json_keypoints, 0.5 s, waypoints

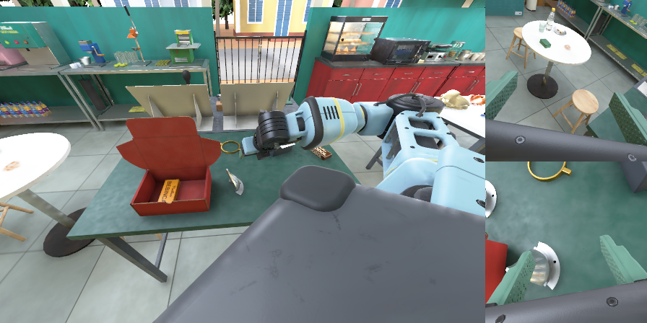R 437 -410 1006, 52 -26 -82, -46 -89 -1, 78. L 453 448 1301, 94 3 -33, 7 -99 13, 110. Base. Head -45 43. Camera 136 -59 1387, 52 -52 -68, -70 -71 0
{"right": {"points": [374.8, -379.4, 1103.5, 459.5, -366.3, 1006.1, 414.6, -453.8, 1005.0]}, "left": {"points": [339.4, 444.3, 1341.0, 457.3, 383.3, 1309.3, 447.7, 511.9, 1292.7]}, "base": [0.0, 0.0, 0.000], "head": [-0.781, 0.742]}

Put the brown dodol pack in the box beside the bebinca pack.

{"right": {"points": [312.6, -509.6, 1081.4, 396.3, -490.0, 984.3, 358.7, -580.8, 983.3]}, "left": {"points": [339.3, 444.2, 1340.8, 457.3, 383.4, 1308.9, 447.4, 511.9, 1292.4]}, "head": [-0.778, 0.743]}
